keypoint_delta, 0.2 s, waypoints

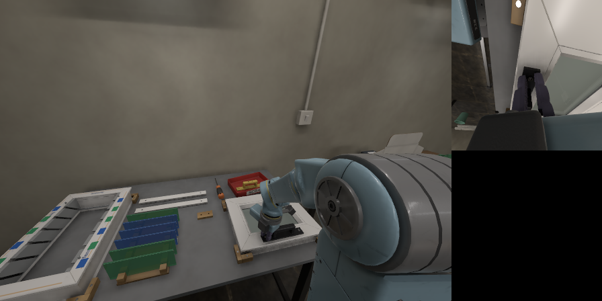R 149 496 374, 0 100 1, -60 -1 80, 12. Camera 558, 0 40 92, 100 0 0

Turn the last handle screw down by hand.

R500500502504500504496500496
